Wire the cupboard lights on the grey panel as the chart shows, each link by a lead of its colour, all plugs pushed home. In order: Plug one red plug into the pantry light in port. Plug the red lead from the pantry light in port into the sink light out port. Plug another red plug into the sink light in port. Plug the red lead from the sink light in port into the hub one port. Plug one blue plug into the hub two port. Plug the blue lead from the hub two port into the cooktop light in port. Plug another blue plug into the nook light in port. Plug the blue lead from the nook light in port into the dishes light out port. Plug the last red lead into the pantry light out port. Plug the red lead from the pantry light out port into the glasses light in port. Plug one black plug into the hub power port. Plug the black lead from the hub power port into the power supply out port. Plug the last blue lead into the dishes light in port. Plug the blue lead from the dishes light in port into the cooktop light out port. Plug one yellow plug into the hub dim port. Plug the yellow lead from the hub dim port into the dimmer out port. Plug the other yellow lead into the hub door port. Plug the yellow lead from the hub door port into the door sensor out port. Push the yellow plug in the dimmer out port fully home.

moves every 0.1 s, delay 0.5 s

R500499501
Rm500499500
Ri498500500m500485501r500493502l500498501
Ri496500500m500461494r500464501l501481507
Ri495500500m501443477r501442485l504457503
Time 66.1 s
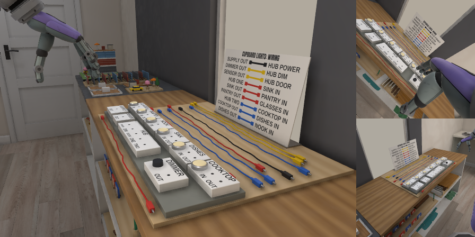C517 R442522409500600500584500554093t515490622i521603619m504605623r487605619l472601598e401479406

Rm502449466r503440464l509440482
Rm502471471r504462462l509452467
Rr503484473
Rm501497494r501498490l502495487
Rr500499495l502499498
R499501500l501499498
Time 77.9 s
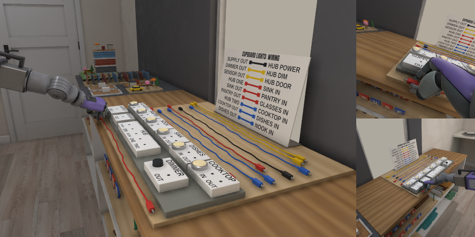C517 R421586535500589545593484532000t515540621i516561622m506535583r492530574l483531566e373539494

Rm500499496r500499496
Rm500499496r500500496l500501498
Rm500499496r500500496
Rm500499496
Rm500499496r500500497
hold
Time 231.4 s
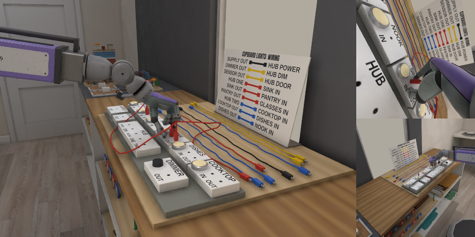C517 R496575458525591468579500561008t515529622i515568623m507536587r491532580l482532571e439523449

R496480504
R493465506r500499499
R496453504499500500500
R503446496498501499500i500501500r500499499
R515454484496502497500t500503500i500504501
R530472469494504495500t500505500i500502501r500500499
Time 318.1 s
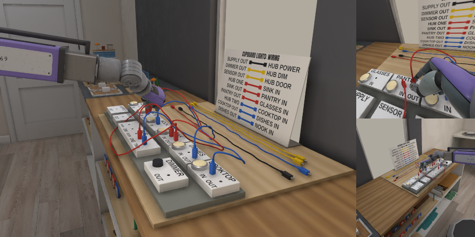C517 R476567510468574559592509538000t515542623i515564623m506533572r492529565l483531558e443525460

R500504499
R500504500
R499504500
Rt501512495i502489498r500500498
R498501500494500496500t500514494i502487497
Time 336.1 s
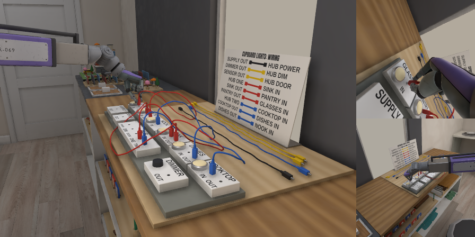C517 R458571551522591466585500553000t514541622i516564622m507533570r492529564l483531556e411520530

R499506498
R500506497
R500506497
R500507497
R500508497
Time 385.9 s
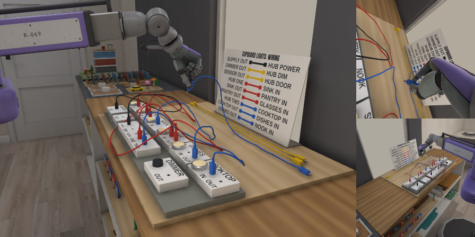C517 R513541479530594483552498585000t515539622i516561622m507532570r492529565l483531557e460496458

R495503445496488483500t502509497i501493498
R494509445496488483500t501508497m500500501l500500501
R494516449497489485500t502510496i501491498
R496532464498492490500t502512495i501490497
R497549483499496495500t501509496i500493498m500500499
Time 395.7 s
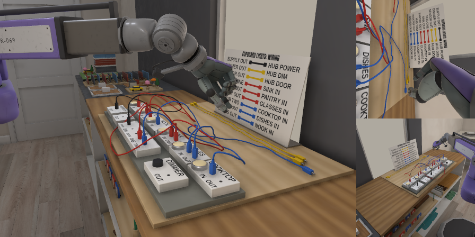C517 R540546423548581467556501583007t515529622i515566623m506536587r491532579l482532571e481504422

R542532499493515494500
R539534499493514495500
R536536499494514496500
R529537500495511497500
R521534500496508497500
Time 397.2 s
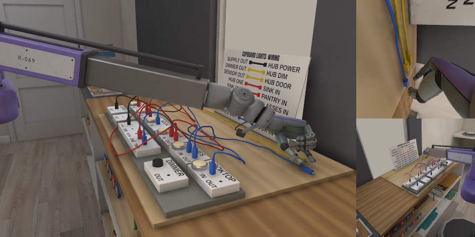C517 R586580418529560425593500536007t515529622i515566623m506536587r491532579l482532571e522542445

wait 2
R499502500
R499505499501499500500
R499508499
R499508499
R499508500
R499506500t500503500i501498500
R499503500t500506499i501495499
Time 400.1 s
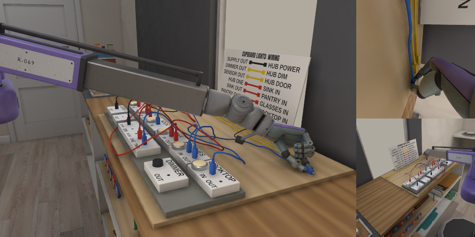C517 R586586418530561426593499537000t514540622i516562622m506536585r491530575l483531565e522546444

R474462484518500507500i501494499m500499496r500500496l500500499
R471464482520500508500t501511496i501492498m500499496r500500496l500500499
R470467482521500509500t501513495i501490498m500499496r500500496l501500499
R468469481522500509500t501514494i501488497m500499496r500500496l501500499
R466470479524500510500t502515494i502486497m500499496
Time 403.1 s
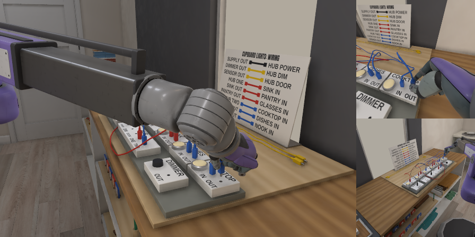C517 R526567387477581554592501538000t515539622i516562622m507533571r492529565l483531557e492525361

hold
R499499500
hold
R499500500i501494499
R499503501t501509497i501493499
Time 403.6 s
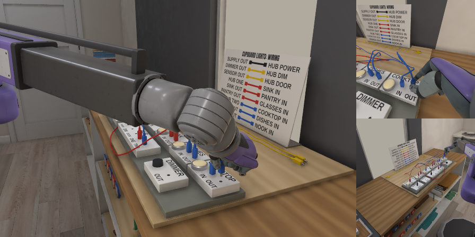C517 R526567387477581554592501538000t515539622i516562622m507533572r492529565l483531558e492525361

R499506502m500500499
R499507502r499500498l501500500
R499506501
R499504501
R499503501
R499503501
R500502500499500500500
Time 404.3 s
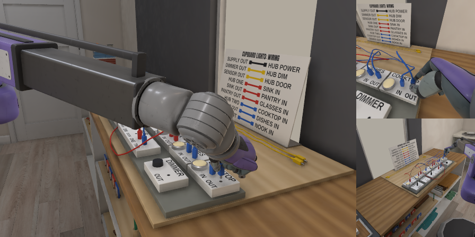C517 R526569387477581554592501538000t514539622i516562622m507533572r492529565l483531558e492527361

R499501501493500497500t501511496i501491498m500500499r500500498
R499500502486500494500t502513495i502489497
R498499503481500492500t502515494i502487497
R498499504479500491500t502516493i502485496
R498499504478500490500t502518492i502483495
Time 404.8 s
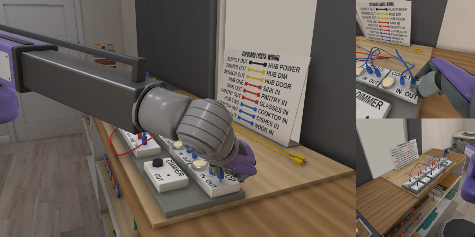C517 R526571387477581554592501538000t515539622i516562622m507533571r492529565l483531557e492529361

R498499504481500491500i503482495m500500499
R499500502488500495500
R499500501495500498500
hold
hold
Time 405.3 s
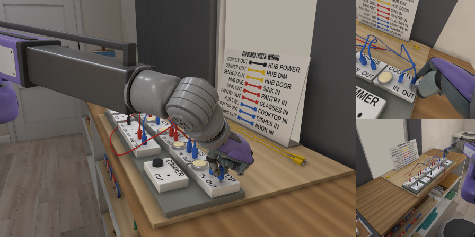C517 R526571388489596527593500538000t515540622i516562622m507533571r492529564l483530557e486522373

hold
R501502500
R501503499t502521490i501483494
R501504499
R500506500i501482494
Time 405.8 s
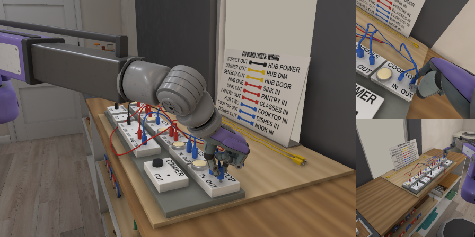C517 R526571388493598517593500538000t515539622i518560622m507533570r492529564l483530557e483520378

R500507500t502519492
R500507500
R500508500
R500506501
R500506501
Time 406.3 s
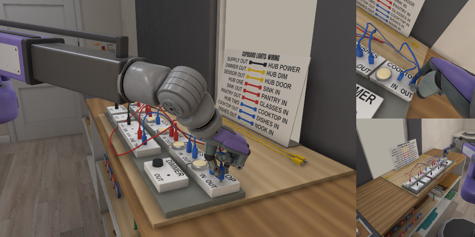C517 R526572388493598517593500538000t515541622i517562622m507533570r492529564l483530557e483521378

R500507501
hold
hold
R499506502
hold
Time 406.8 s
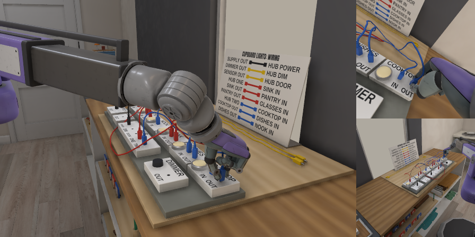C517 R526573387494598517593500538000t514541622i516562622m507533570r492529564l483530557e484522378

R499507502
R499507502
R499507502
R500506502
R500505501t505518492i503480493
hold
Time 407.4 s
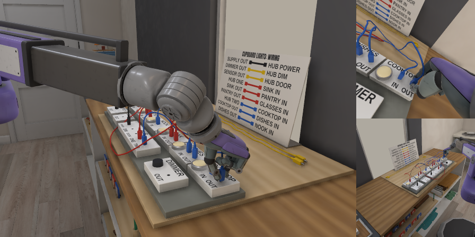C517 R526574388494598516593499538000t514541622i516562622m507533570r492529564l483530557e483522378

R499505501
hold
hold
hold
R500504501t502509497i501490498r500500499
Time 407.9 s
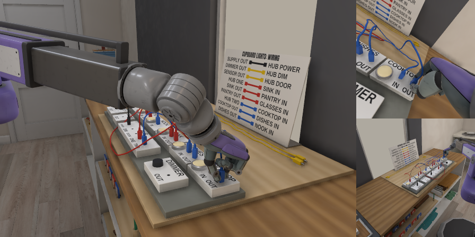C517 R526575388494598516593500538000t514540622i516561622m507533570r492529564l483530557e483523378

R500502501t499500500i500501500r500500501l501500500
R500501501t500499500r499500500l499500500
R500500501r500500499l499500500
R499499501t500500499i500501500r500500499l501500500
Rt500500499l501500500
Rt501497500i500504500
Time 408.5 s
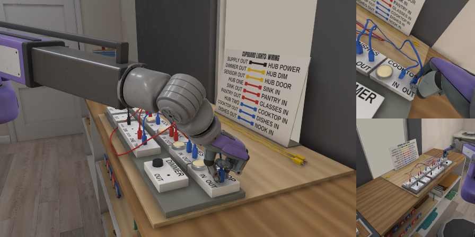C517 R526575388494598516593500538000t514540622i516562622m507533570r492529564l483530557e483523378

Rt501496500i500504500
Rm500500502r500500501l500500502
Rt500495500i499503500m500500506r500500503l501499505
Rt500493500i499503500m500500509r499501509l500501507
R500495500m500502508l500500507
R500488499m500501505r499501505l500502508
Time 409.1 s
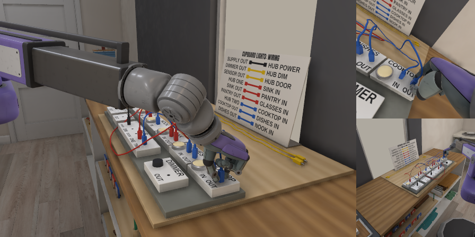C517 R526575388493598517593500538000t514537622i516565623m507533570r492529564l483530557e483523378

R501476498i500499500m500501503r500501503
R501462497m500501503r500501503l500502505
R505453501498500499500i500498500m500501503r500501503l500501502
R511449510494500498500m500501503l500501502
R519458521489500496500t500501500i499500500m500502504l500501502
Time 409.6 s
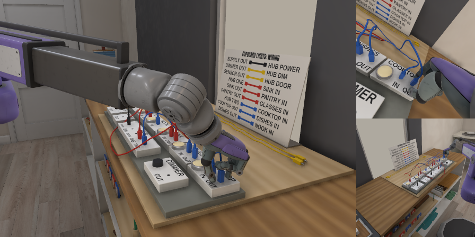C517 R526574388493598517593500538008t515529622i515570623m507534579r492530573l482530564e483521378

R527472531484500493500t501501500i500501500
R533486537481500492500t501506498i501495499m500501501r500500498l501500500
R536495540480500491500t501500500i500501500m499500501r500500499l500500501
R536500539480500491500t500499500i499500500
R535503539480499491500t500505499i500497500m500499499r500499499l501500500
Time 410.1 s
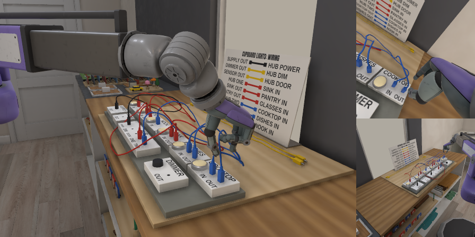C517 R529554389495599511593500538008t515528622i515568623m507535584r491531578l482532569e486503384

R535507539479499491500t501514495i502487497m500498496r500499496l501499496
R534513538480500491500t502520493i503481495l502499496
R534518537480500491500t499493502i499504501m500501502r500500501l500501502
R532522536481500491500t499492503i499509502m500501503l500501503
R531526535482499492500t499487504i499511502m500501503
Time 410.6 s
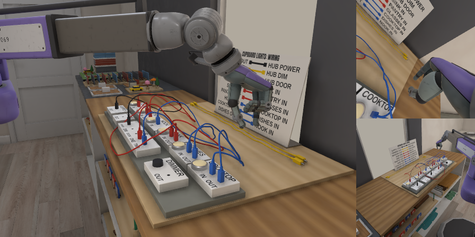C517 R547549406508597479593501537007t515530621i515568623m506536587r492531578l482532570e495500413

R530529533483499492500m500501501l500500502
R528532530483500492500
R526535529484500493500
R522535525487499494500i499500500
R517534519490499495500
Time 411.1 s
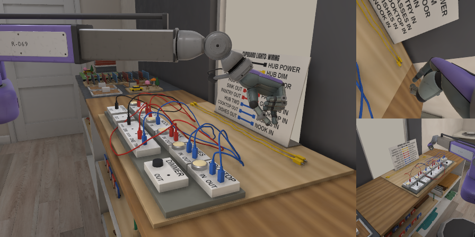C517 R565556423520583448593501537000t515534620i516563622m506536586r492531578l482532569e506513440

R510528512493500497500
R504518506
R500509501
hold
hold
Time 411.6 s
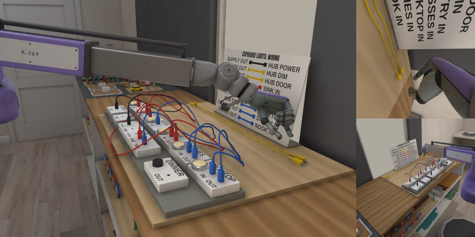C517 R578571436529564429593500538008t515529622i515567622m506537587r492531578l482532571e515534459

hold
hold
hold
R499499499
R499499498
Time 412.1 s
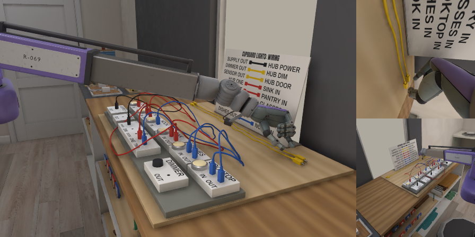C517 R580578438530561426593500538008t515529622i515567623m506537587r492531578l482532571e516540461

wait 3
R499506499500499499500
R499512498
R499514498
R500510499
R500507500
R499506500
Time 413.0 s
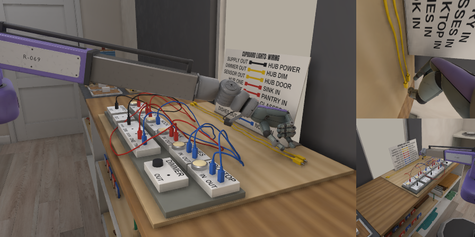C517 R580579437530561426593500538008t515529622i515567623m506537587r492531578l482532571e516540461

R499504500
R499502500
R502501501
R505500501
R507499502
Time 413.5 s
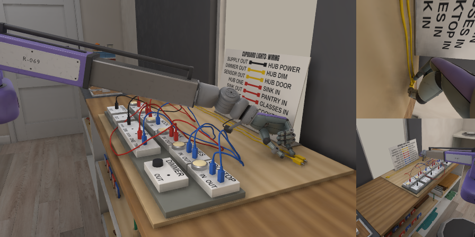C517 R581584437531560426592500538008t515529622i515567623m506537587r492531578l482532571e516545460

R507499501
R504499499
R502499496
R501499492
R502499488
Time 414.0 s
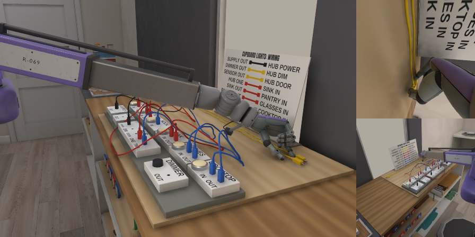C517 R582586437531560426592500538008t514528622i515566622m506537587r492531578l482532571e518546461

R502499486t502500500
R502499487t501501500i500502500
R501500492t500504500i500499500
R499500496i500499500
Rt500504500i500499500
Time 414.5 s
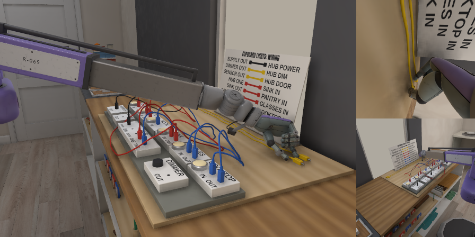C517 R584586436531560426592500538007t514529622i515566622m506537587r492531578l482532571e519546458

Rt501504500i500499500
hold
Rt501504500i500499500
Rt501504500i500498500
Rt501504500
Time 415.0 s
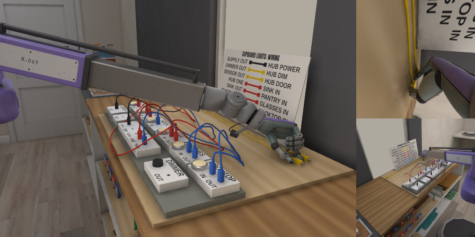C517 R585586432531560426592500538004t514532622i515566623m506537587r492531578l482532571e520546455

Rt501505500i500498500
R500500500i500496500
Rt502505499i501495499
Rt502506499i501495499
Rt503507497i501495499m500499499r500500499l501500500
Rt503513495i501489498m500498496r500499496l501500497
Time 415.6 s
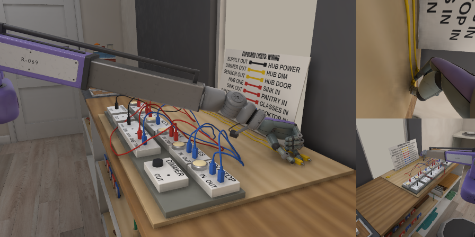C517 R584586431531560426592500538000t514536622i515564622m506537587r492531578l482532571e520546455

Rt504518492i503484496l502499496
R499497500m500498496r500499496
R499492500t504518492i503484495m500498496r500499496l502500496
R499482500m500498496r500499496l501499496
R499470499t502513495i500490497m501498496r500499496l501499496
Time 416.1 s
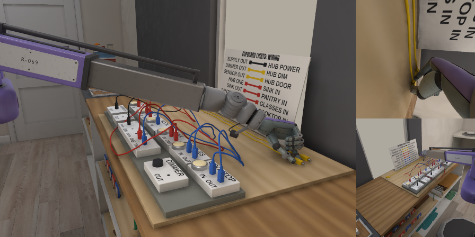C517 R585586431531560426592500538000t514538622i516561622m506536586r492531578l482532570e520547455

R499465499t502508497i500493498m501499496r500499496l501499496
R499466499i500493498m501499496r500499496
R500473500m500499496r500499496l501501498
R499483500m500499496l500501499
R499492500m500499496r500500497
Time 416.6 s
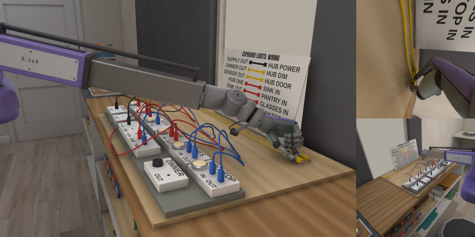C517 R585581432531560426592500538000t514539622i517560622m506534582r492529572l483530563e520541455

R499496500m500499496
hold
hold
hold
B500504500
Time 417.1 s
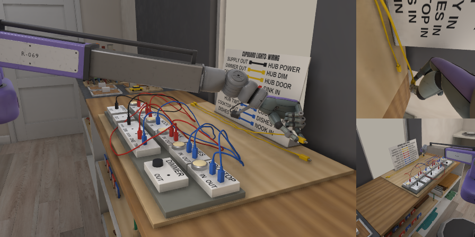C517 R585569431531560427592500538000t515539622i516561622m507533577r492528568l483530559e519531455

B500514500
B499529500
B498543500
R497497502t500508497m500500499r499501498 B497554500
B497560500
B497562500
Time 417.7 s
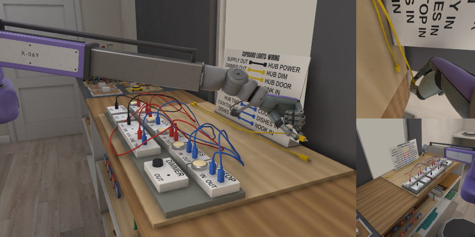C517 R584569432531561427592500538000t515539622i516561622m507533574r492528567l483531559e518531457

B498559500
B498551500
B498540500
B499525500
hold
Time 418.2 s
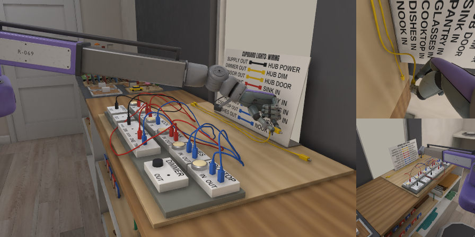C517 R570568453531560426592500538000t514539622i516561622m507533574r492529566l483531559e503531479

hold
hold
hold
hold
hold
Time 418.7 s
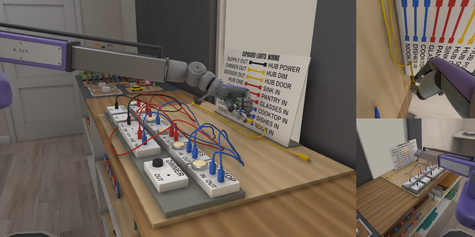C517 R558568470531560426592500538000t514539622i516561622m507533573r492529566l483531559e493531493

R499492499
R496483499501500500500
R487471500505500502500
R478462501510499504500
R468457500514499506500t502509497i501491498m500500499r500501498
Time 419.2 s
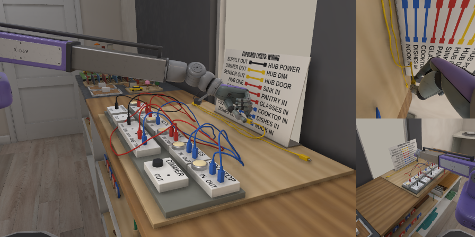C517 R558568470531560426592500538000t514539622i516561622m507533573r492529566l483531559e493531493

R461456500517499508500t502510497i501489498m500500498r500500497l501500500
R456459501519499509500t502512496i502487497l501500499
R453461501520498510500t502513495i502486496m500500498r500500497
R450466501522498511500t503517494i502486496
R448471500523498512500t503518492i502484495
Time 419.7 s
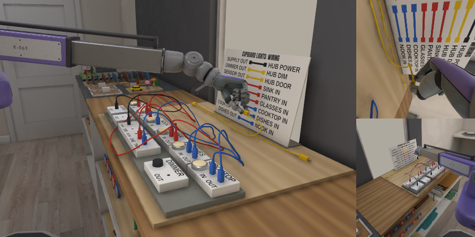C517 R552557470529568432592499539000t514539622i516561622m507533573r492529566l483531559e487516490

R445479500524498513500m500500499
R443485500524498514500t503517493
R441492500525498515500i503483495
R441496500525498516500
R440499500526498517500
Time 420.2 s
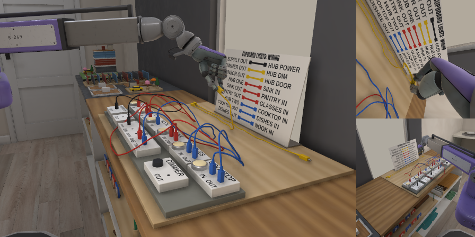C517 R529539472518590460591500542000t514539622i516560622m507533571r492529565l483531557e470493478

R440500500526498517500
R441503501525497517500
R441508501525497518500
R447521501522497517500
R454535500519497514500
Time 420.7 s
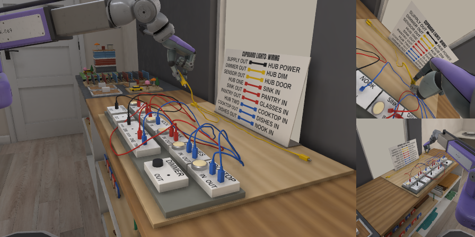C517 R500534474496600501589503546000t513538622i517559622m507533570r492529565l483531557e453487461

R470549500513498510500
R484557500507499506500
R495555500t505518492i502485495
R498546500
R500529500t504519492i502483495
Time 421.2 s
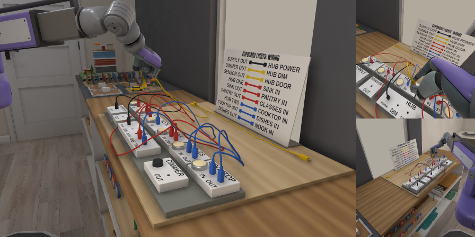C517 R471540476470587539585506552000t513538622i517559622m507533570r492529565l483531557e439500447

R499516500
hold
R499501500t503517494i502486496
Rt502512496i501491498
Rt502511496i501493498
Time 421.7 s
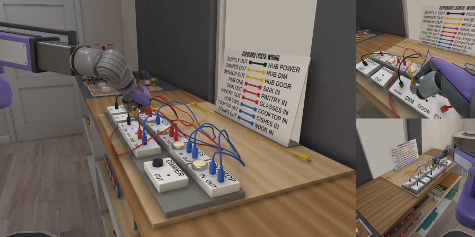C517 R464565476464581546584507554000t514539622i517560622m507533570r492529565l483531557e438522445

Rm500500501l500500501
Rm500500502l500500502
Rr499501499
R500500500
R499503500
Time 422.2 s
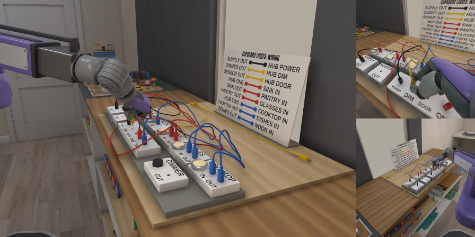C517 R464567476464581546584507553000t513538623i516559622m507533570r492529565l483531557e438523445

R498506500
R498507500
R499506500
R499505500
R499504500
